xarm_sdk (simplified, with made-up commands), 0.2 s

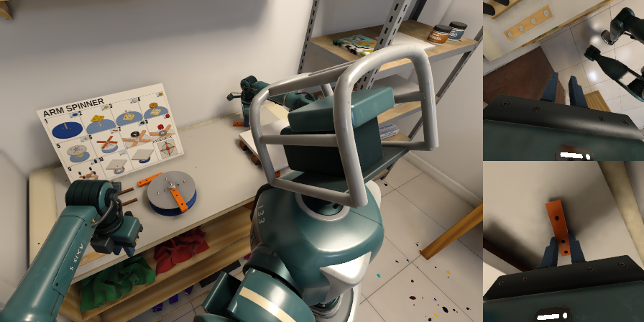R 480 -576 26, 0 0 -100, 55 -84 0, 21. L 389 220 188, 0 0 -100, -92 -38 0, 22. Base. Camera 41 331 771, 31 -63 -71, -87 -49 5
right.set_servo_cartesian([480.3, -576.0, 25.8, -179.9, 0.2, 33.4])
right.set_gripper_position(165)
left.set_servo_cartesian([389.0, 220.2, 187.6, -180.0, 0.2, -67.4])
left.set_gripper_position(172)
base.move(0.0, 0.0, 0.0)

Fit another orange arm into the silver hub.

right.set_servo_cartesian([480.3, -576.0, 55.8, -179.9, 0.1, 33.3])
right.set_gripper_position(103)
left.set_servo_cartesian([389.0, 220.5, 187.5, -180.0, 0.2, -67.4])
